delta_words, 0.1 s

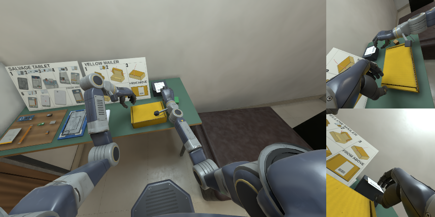R -2 530 587, -20 60 77, -15 -80 58, 26, tips 15 26 124, 21 67 125, 4 68 125, -13 68 122, -27 70 109. L -199 477 438, 0 100 0, -70 0 -71, 29, tips 15 -25 124, 21 -69 125, 4 -69 125, -13 -70 122, -28 -72 109. Base. Camera 616, 0 76 65, 100 0 0

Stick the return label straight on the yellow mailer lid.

R left 1 away 3 close 1t500501500i500499500m500499500r500498500l500498500 L right 0 open 1t500500500i500500500m500500500r500500500l500500500 B500500500
